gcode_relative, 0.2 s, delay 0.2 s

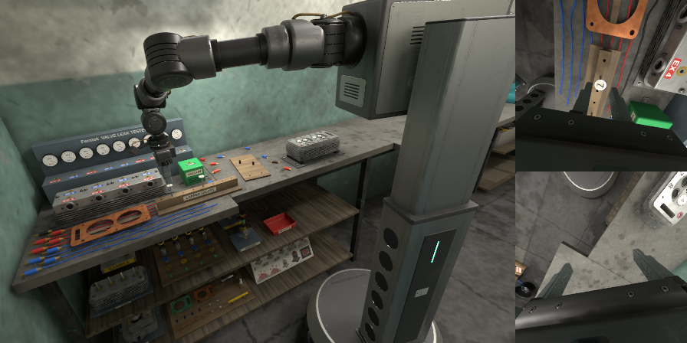R 450 -260 1102, 0 0 -100, 48 88 0, 110. L 275 736 922, 0 0 -100, 97 25 0, 32. Base. Camera -598 597 1341, 87 -19 -45, -24 -97 -6

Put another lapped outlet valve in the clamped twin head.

T2 G91 G1 X0.1 Y-0.1 Z-5.6
